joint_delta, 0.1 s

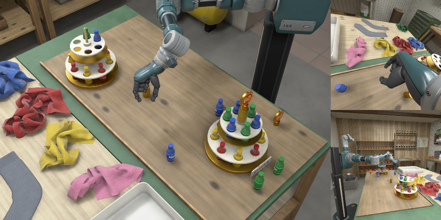R joints 77 83 -69 97 -130 85 -79, 521 -546 191, 31 3 -95, 14 -99 1, 18, tips 15 24 124, 15 70 125, 6 43 74, -10 40 66, -21 39 60. Torso joints 618. Base. Camera 1482 -382 1193, -67 -7 -74, -10 100 0

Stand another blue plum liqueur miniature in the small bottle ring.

R529423452466475508547501t500500500i500500500m500500499r500500500l500500500 T501 B500500500
